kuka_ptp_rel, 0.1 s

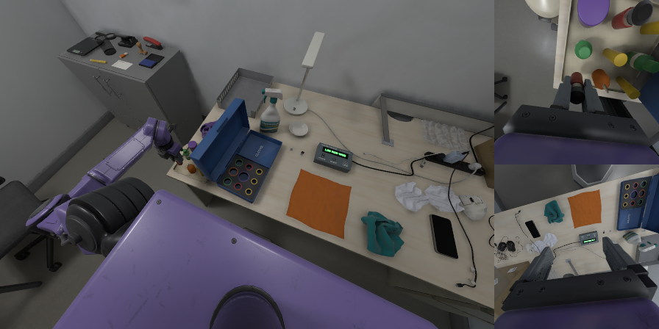R joints 155 42 61 81 66 155 150, 428 -264 628, 0 0 -100, 0 100 0, 94. L joints 141 128 28 115 23 106 -26, 319 484 82, 0 0 -100, 6 -100 0, 24. Torso joints 804. Base. Head 25 62. Camera 109 27 751, 43 20 -88, 42 -91 0

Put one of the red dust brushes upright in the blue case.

L: PTP_REL {A1 -0.76, A2 -0.88, A3 2.86, A4 1.34, A5 0.46, A6 2.91, A7 -0.95}
L: GRIP(20.3)
